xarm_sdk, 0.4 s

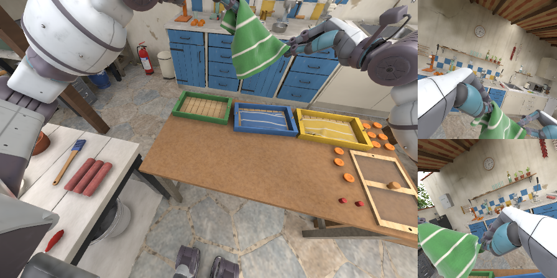R 742 -103 401, 24 83 -51, 96 -10 27, 0, tips 22 53 153, 33 64 155, 6 58 153. L 718 87 503, 32 -78 -54, -93 -15 -33, 0, tips 21 -50 154, 27 -67 156, 6 -60 153. Base. Head 15 54. Camera 201 19 595, 56 15 -81, 26 -97 0
right.set_servo_cartesian([742.0, -102.8, 401.0, 151.7, -54.8, 107.6])
right.set_gripper_position(0)
right.move_thumb(21.8, 53.3, 152.7)
right.move_index(32.9, 63.9, 155.4)
right.move_middle(5.9, 57.7, 152.7)
left.set_servo_cartesian([718.5, 87.1, 503.3, -148.4, -51.0, -106.4])
left.set_gripper_position(0)
left.move_thumb(21.3, -50.0, 153.7)
left.move_index(26.5, -66.6, 155.6)
left.move_middle(5.7, -60.1, 153.2)
base.move(0.0, 0.0, 0.0)
head.move(15.0, 54.5)

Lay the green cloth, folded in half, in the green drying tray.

right.set_servo_cartesian([737.0, -94.9, 421.5, 154.5, -40.0, 100.8])
right.move_thumb(25.1, 80.6, 140.2)
right.move_index(28.0, 41.5, 145.4)
right.move_middle(6.9, 51.7, 149.0)
left.set_servo_cartesian([717.8, 94.0, 472.6, -147.9, -54.6, -110.3])
left.move_thumb(24.7, -80.5, 140.3)
left.move_index(28.2, -43.4, 146.4)
left.move_middle(6.7, -53.6, 149.2)
base.move(-0.1, -0.2, 0.0)
